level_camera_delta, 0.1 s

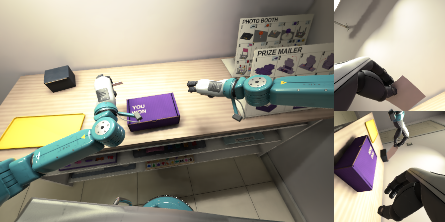R 124 412 396, -15 77 62, -95 -29 14, 30, tips 15 25 125, 21 69 125, 4 69 125. L -215 367 385, -23 58 78, 26 81 -52, 0, tips 15 -43 124, 21 -53 125, 4 -54 125. Base. Head 5 54. Camera 563, 0 81 58, 100 0 0

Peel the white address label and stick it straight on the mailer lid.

R500500500500500500501t500500500i500500500m500500500 L551498490500503500500t501489495i499507497m500504498 B500500500 E500500
